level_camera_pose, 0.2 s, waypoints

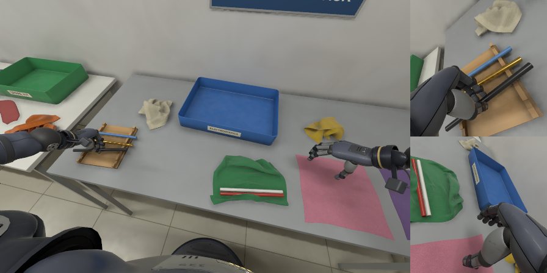R 408 509 267, -5 100 6, -68 -8 73, 80, tips 15 0 124, 21 94 125, 4 94 125, -12 95 121, -28 95 107. L -450 588 396, 0 100 -1, -9 0 -100, 6, tips 16 -33 125, 23 -55 126, 3 -54 125, -13 -50 121, -28 -49 109. Base. Head 10 52. Camera 642, 0 79 61, 100 0 0
R602627317495600506432492573080t500500500i500500500m500500500r500500500l500500500 L388647349500600499491500400006t500500500i500500500m500500500r500500500l500500500 B500500500 E500500

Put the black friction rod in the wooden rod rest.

R602627317494600506432492573080 L388649349500600499495499400000t502474490i497515494m501507496r500501500l500500499
